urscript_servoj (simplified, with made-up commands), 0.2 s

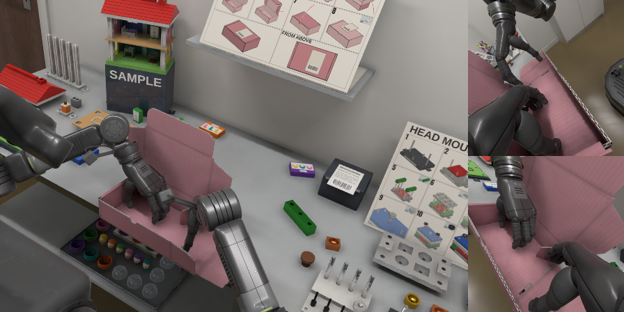R joints 58 31 -45 113 50 -80 36, 506 -54 47, -6 22 -97, 90 44 4, 84, tips 15 -3 124, 21 96 125, 4 95 125, -13 98 121, -28 98 106. L joints 65 29 -45 86 86 -87 -48, 518 94 17, -3 -1 -100, 4 100 -1, 69, tips 15 -5 124, 21 -89 125, 4 -89 125, -12 -90 122, -27 -90 109. Torso joints 180. Base. Camera -128 -418 793, 75 33 -58, 48 -87 13
right: servoj([1.0138, 0.5453, -0.7856, 1.9752, 0.8704, -1.3892, 0.6364])
right: rq_move(31)
right: set_thumb([0.015, -0.003, 0.124])
right: set_index([0.021, 0.096, 0.125])
right: set_middle([0.004, 0.095, 0.125])
right: set_ring([-0.013, 0.098, 0.121])
right: set_little([-0.028, 0.098, 0.106])
left: servoj([1.1321, 0.4996, -0.7860, 1.5036, 1.5042, -1.5251, -0.8409])
left: rq_move(71)
left: set_thumb([0.015, -0.005, 0.124])
left: set_index([0.021, -0.089, 0.125])
left: set_middle([0.004, -0.089, 0.125])
left: set_ring([-0.012, -0.090, 0.122])
left: set_little([-0.027, -0.090, 0.109])
set_torso([0.180])
set_base([0.000, 0.000, 0.0000])

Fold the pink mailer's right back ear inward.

right: servoj([1.0152, 0.4609, -0.8564, 2.0168, 0.5972, -1.4619, 0.8425])
right: rq_move(30)
right: set_middle([0.004, 0.096, 0.125])
right: set_ring([-0.012, 0.098, 0.121])
right: set_little([-0.027, 0.098, 0.106])
left: servoj([1.1329, 0.4951, -0.7976, 1.4953, 1.4929, -1.5295, -0.8364])
left: rq_move(65)
left: set_thumb([0.015, -0.004, 0.125])
left: set_middle([0.003, -0.094, 0.126])
left: set_little([-0.027, -0.092, 0.109])
set_base([0.000, 0.000, 0.0002])
